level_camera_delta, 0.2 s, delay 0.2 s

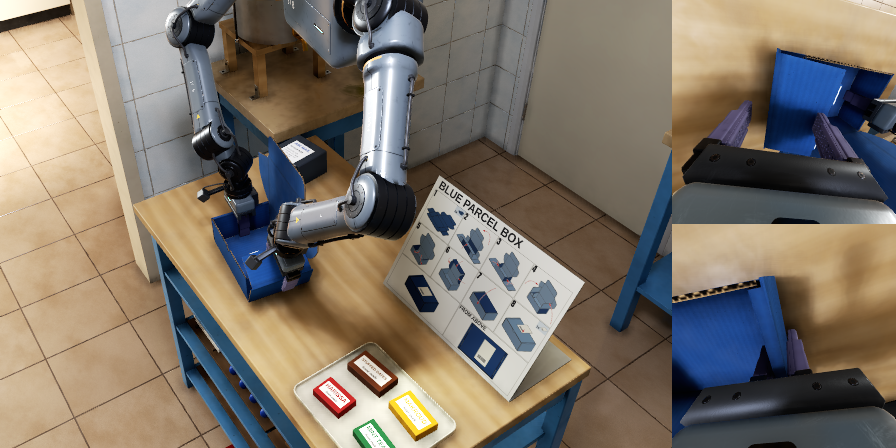R -246 1267 1451, 0 100 1, -45 -1 89, 14. L -130 1182 1218, -19 91 38, -40 -42 81, 86. Base. Camera 1282, 0 65 76, 100 0 0

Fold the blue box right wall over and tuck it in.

R503505501501500500497 L498515507507500503500 B500500500
